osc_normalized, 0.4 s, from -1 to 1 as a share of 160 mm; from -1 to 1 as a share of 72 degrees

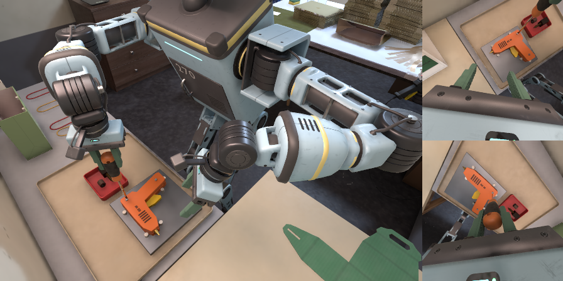R 503 101 227, 0 1 -100, 82 -57 -1, 32. L 426 304 206, 36 -34 -87, -70 -72 -1, 68. Base. Camera 606 555 712, -50 -49 -71, -70 71 1

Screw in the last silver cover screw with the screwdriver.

[0.000, 0.001, -0.030, -0.001, 0.003, -0.423, 0.98, 0.000, 0.000, 0.000, 0.000, 0.000, 0.000, -0.24, 0.000, 0.000, 0.000]
